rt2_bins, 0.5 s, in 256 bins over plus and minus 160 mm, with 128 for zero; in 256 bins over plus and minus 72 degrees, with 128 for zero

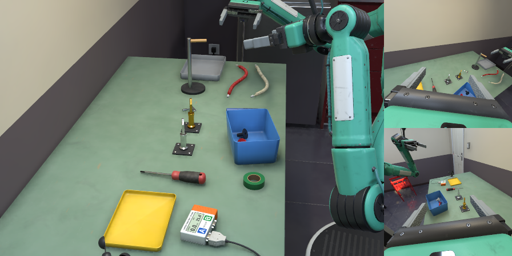R 634 -137 312, -4 97 -26, 100 5 4, 110. L 431 367 448, 89 -30 -35, -35 -94 -7, 110. Camera 209 1399 822, 32 -80 -51, -93 -36 -2

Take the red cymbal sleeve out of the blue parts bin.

0 128 128 128 128 128 128 0 135 113 115 140 136 122 26
